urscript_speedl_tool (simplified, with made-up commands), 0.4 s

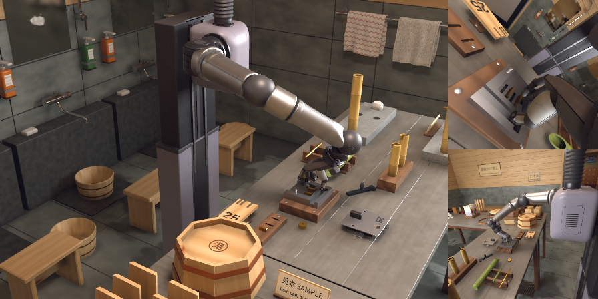R 261 825 1396, 0 100 -1, -82 0 57, 11, tips 15 23 91, 15 54 92, 5 37 53, -8 36 47. Base. Camera 874, 0 44 90, 100 0 0

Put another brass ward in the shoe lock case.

speedl(in_tool([0.000, 0.000, 0.000, 0.00, 0.00, 0.00]), a=5)
rq_move(221)
set_thumb([0.001, -0.014, 0.007])
set_index([-0.003, 0.021, 0.008])
set_middle([0.000, 0.000, 0.000])
set_ring([0.000, 0.000, 0.000])
set_base([0.000, 0.000, 0.000])
